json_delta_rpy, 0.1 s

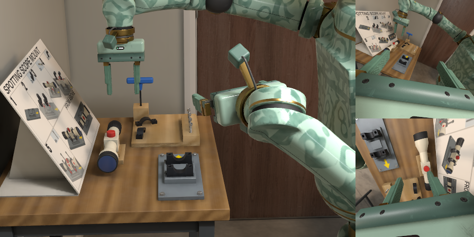R 612 -146 192, -1 8 -100, 100 0 -1, 56. L 397 285 326, 19 -96 -18, -97 -22 10, 110. Base. Camera 510 1241 666, -2 -93 -37, -100 3 -1

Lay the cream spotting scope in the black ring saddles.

{"right": {"position": {"x": 8.6, "y": -5.0, "z": -18.8}, "rotation": {"roll": -1.0, "pitch": -0.2, "yaw": -0.1}}}
